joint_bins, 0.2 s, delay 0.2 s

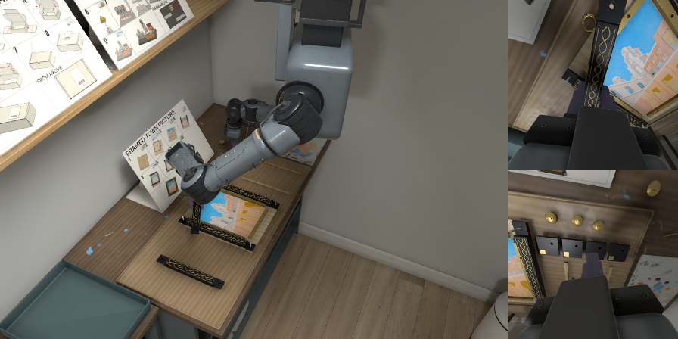R joints -18 -4 15 107 -16 -88 0, 311 -306 103, 0 0 -100, 0 -100 0, 0. L joints 50 16 -88 75 -69 -34 63, 398 54 96, 0 0 -100, -98 -18 0, 29. Torso joints 644. Base. Camera 29 1192 1370, 9 -73 -68, -99 -15 2

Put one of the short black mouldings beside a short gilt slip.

128 128 128 128 128 128 128 0 133 111 122 110 131 135 102 1 128 128 128 128
